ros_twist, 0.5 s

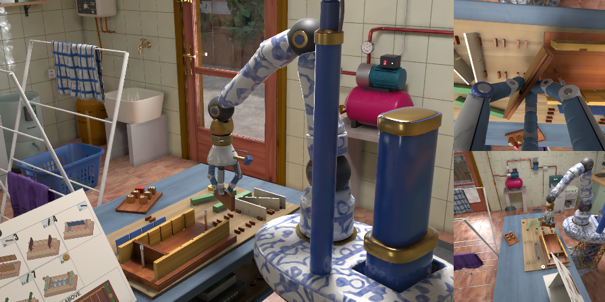R 370 100 141, 0 0 -100, 26 97 0, 6, tips 0 -16 146, 6 6 143, -6 6 143. Base. Camera -812 1000 785, 75 -58 -33, -62 -78 -2

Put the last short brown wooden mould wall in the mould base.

twist: {linear: {x: 0.000, y: 0.036, z: 0.022}, angular: {x: 0.02, y: 0.03, z: -1.05}}
gripper: {position: 0.000}
thumb: {thumb_x: 0.000, thumb_y: 0.000, thumb_z: 0.000}
index: {index_x: 0.000, index_y: 0.000, index_z: 0.000}
middle: {middle_x: 0.000, middle_y: 0.000, middle_z: 0.000}
cmd_vel: {linear: {x: 0.000, y: 0.000}, angular: {z: 0.000}}
